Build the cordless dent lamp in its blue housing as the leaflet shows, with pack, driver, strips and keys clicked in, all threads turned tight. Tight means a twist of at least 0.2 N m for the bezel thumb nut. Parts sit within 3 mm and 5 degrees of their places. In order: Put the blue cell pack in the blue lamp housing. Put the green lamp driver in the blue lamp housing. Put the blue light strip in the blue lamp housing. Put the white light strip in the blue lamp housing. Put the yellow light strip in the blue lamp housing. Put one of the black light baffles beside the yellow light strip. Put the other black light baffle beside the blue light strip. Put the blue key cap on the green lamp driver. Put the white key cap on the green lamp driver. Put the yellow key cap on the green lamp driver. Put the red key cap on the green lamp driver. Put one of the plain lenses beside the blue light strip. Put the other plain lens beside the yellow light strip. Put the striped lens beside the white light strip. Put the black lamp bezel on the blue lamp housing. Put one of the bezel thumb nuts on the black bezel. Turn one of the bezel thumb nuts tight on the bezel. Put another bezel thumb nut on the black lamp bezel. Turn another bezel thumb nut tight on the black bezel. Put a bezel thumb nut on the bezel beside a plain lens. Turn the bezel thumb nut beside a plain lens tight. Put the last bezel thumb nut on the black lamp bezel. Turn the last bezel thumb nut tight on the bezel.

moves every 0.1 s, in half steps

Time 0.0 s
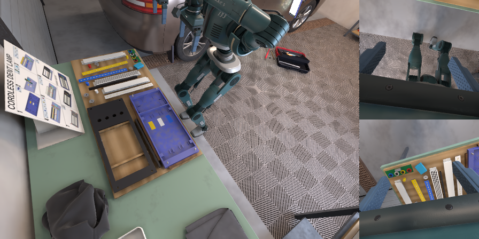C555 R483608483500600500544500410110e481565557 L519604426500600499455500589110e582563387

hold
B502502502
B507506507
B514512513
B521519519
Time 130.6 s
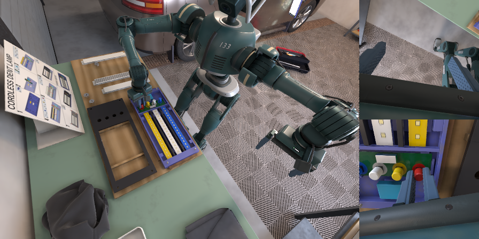C555 R469676388500600500429500429015e444612458 L590619298500600499430500571110e646598333

R500498500
R500496500
hold
hold
R500494500500500500511
hold
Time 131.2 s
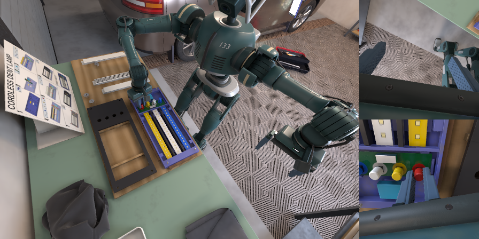C555 R469676387500600500429500429020e444612458 L590619298500600499430500571110e646598333

hold
hold
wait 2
R500486500
R499468502
R497450505500504500500
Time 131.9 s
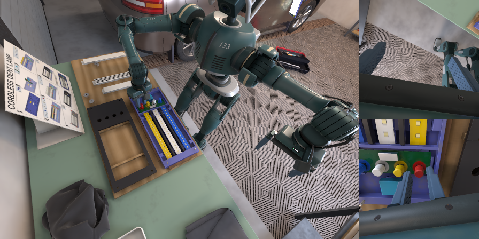C555 R469672388500600500429500429026e444610458 L590619298500600499430500571110e646598333

R490446513500508500503
R474460535500518500500
R455482557500530500500
R441496574500540500500
R435500582500546500504
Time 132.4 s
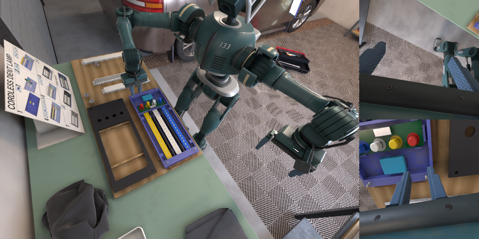C555 R462664397500600499418500443029e442606472 L590619298500600499430500571110e646598333

R433500586500548500500e501494594
R433500586503548499500e506492593
R433500586503546499500
R433502586500546500505
R433500586500546500500
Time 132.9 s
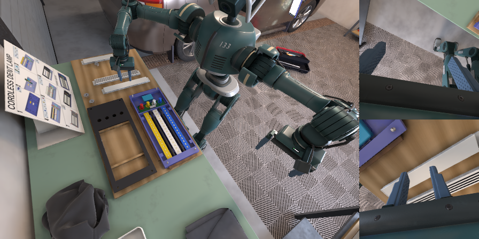C555 R442664423500600500401500488038e445606498 L590619298500600499430500571110e646598333

R432500587502548501500
R433500586502548501500
R433500586500546500505
R433500586500546500500
R433500586502546501500
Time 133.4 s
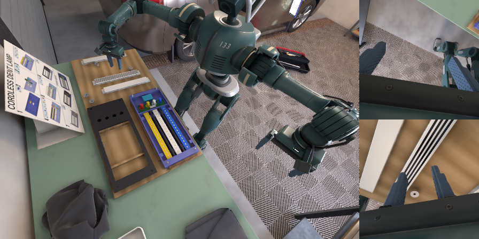C555 R426664444500600500404501528043e452606516 L590619298500600499430500571110e646598333

R433500586502546501500
R433500586500548500504
R433500586500548500500
R431500585502546501500
R434500584502546501500
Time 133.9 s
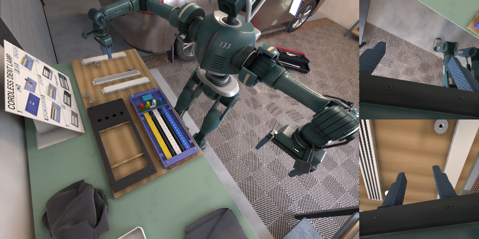C555 R406664470500600500428500570047e458606524 L590619298500600499430500571110e646598333

R439506580500544500503
R452522562500534500500
R466538540502522501500
R481544519501512503500
R494538506
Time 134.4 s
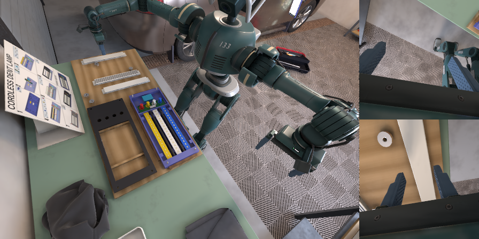C555 R395670484500600500450500587050e458606524 L590619298500600499430500571110e646598333

R499522502
R500508500
hold
hold
hold
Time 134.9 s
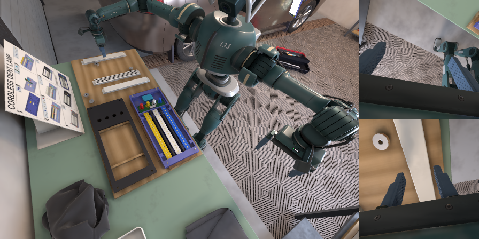C555 R395673485500600500450500587050e458607524 L590619298500600499430500571110e646598333

R500512500
R499524502
R501530503
R500526500
R500518500
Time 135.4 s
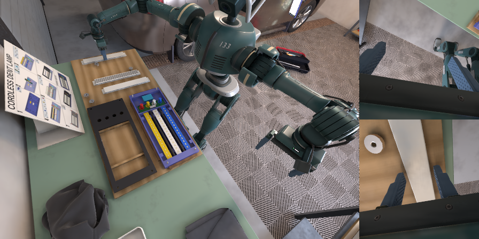C555 R395679485500600500450500587050e458607524 L590619298500600499430500571110e646598333

R500510500
hold
hold
R499500497500500500460
R498500499500500500460
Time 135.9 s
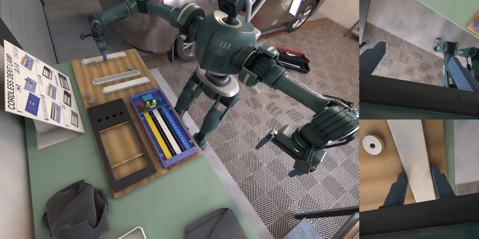C555 R395680485500600500450500587040e457608523 L590619298500600499430500571110e646598333

R500500500500500500460
R500498500500500500490
R500498500500500500490
R500500500500500500490
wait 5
R500482500
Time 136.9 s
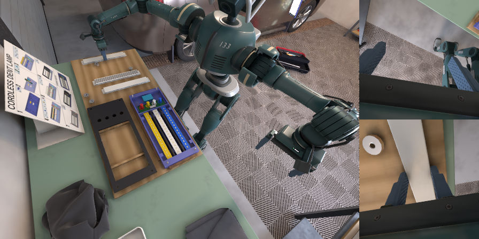C555 R395680485500600500450500587040e457608523 L590619298500600499430500571110e646598333

R500464500
R500448500
R503438499
R510434492500498500500
R523440479500492500500
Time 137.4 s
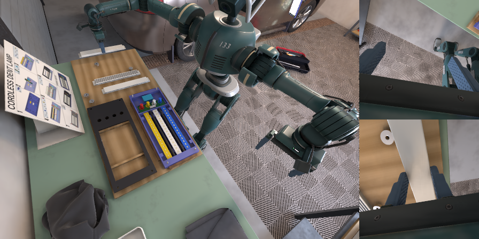C555 R397665483499600500449500586040e459606525 L590619298500600499430500571110e646598333

R543462456501484498500
R562484437501476498500
R572496425500472500500
R576498422500472500500
R576500422499472497500
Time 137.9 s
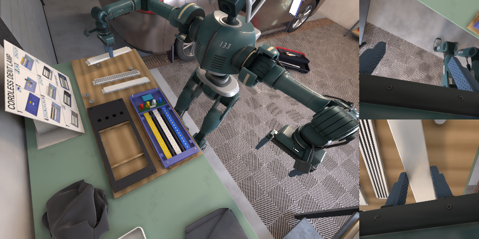C555 R414661465499600501431499572040e459605526 L590619298500600499430500571110e646598333

R577502421499472497500
R577500421500470500500
R579500422500470500500
R579500422498472499500e471500459
R577500421499472497500
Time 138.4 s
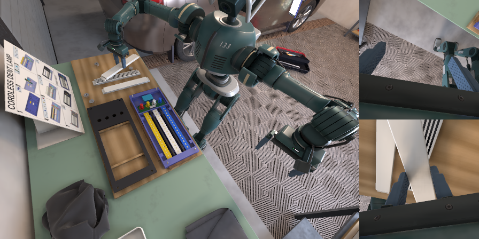C555 R433661446500600500415499553040e454607518 L590619298500600499430500571110e646598333

R574498421500470500500
R576500422500470500500
R578500423500472500500
R579500422501472498500
R577500421498472499500e476502413
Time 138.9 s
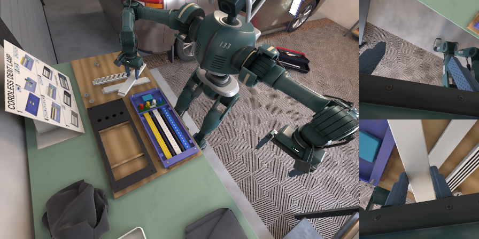C555 R455661422500600501403500526040e445609498 L590619298500600499430500571110e646598333

R577500421498472499500
R576498422500470500500
R576500422500470500500
R577500421498472499500
R579500422498472499500
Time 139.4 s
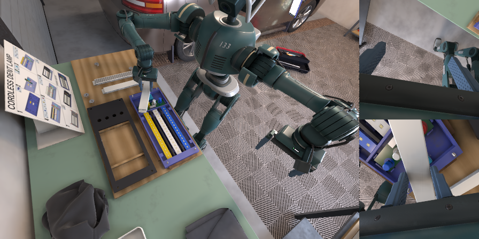C555 R476661401500600500400500499040e442610470 L590619298500600499430501571110e646598333

R576500422500472500500
R577500421500470500500
R577500421498470499500e535494397
R578500423498472499500
R578498423498472499500
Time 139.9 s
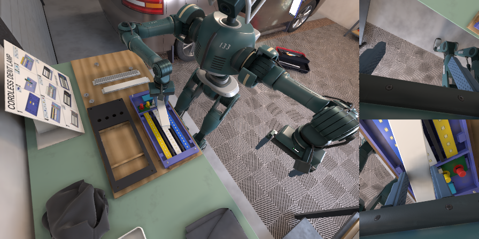C555 R497661379500600500404500472040e450610442 L590619298500600499430500571110e646598333

R578498423500472500500
R575502424500472500500
R569510430498474499500
R550528449498482499500
R529546468498488499500
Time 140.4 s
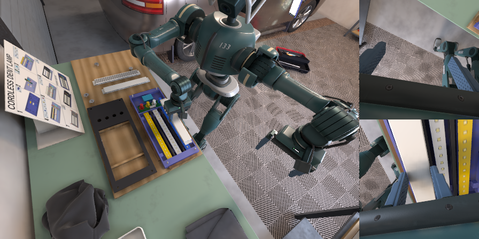C555 R513664363500600501412501453040e466611421 L590619297500600499430500571110e646598333

R511550486
R502540497
R499522502
R497508501
hold
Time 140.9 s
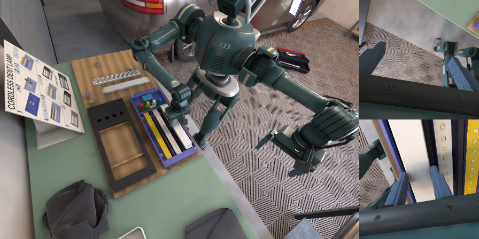C555 R514672361501600500413501450040e468615420 L590619298500600499430500571110e646598333

hold
R500500500
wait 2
R501500498497500498500
R503502499493500496500
R502506501
R500510500497500498500
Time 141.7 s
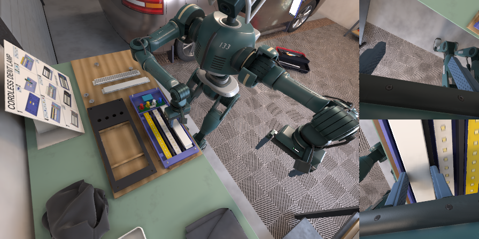C555 R514674361503600497413501450040e466616421 L590619298500600499430500571110e646598333

R499508502
R498504503
R498506503503500502500
R499508502505500503500
R503508499
